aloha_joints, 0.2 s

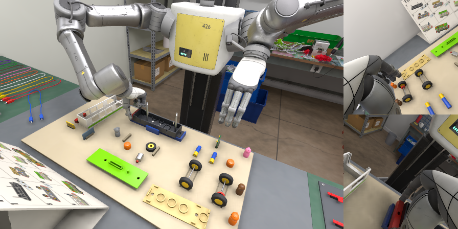R joints 87 45 -102 94 -51 81 53, 450 -113 50, -3 1 -100, -100 4 3, 35, tips 13 15 134, 17 83 135, 7 48 68, -11 46 60. L joints 123 89 -114 134 -106 58 -106, 472 257 217, 0 0 -100, -100 0 0, 104, tips 9 10 133, 25 -112 135, 6 -113 135, -11 -113 131. Torso joints 651. Base. Camera 943 293 505, -73 -35 -59, -47 88 6
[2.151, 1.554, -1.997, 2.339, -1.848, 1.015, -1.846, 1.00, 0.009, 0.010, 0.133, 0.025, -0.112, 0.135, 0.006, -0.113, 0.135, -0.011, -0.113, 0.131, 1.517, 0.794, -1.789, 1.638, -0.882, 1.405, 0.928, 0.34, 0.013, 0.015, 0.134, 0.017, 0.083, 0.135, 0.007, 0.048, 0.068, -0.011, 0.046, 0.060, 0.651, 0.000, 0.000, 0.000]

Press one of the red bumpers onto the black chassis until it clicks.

[2.151, 1.554, -1.997, 2.339, -1.848, 1.015, -1.846, 1.00, 0.009, 0.010, 0.133, 0.025, -0.112, 0.135, 0.006, -0.113, 0.135, -0.011, -0.113, 0.131, 1.517, 0.794, -1.789, 1.638, -0.882, 1.405, 0.928, 0.35, 0.013, 0.014, 0.134, 0.017, 0.084, 0.135, 0.007, 0.048, 0.068, -0.011, 0.045, 0.061, 0.651, 0.000, 0.000, 0.000]
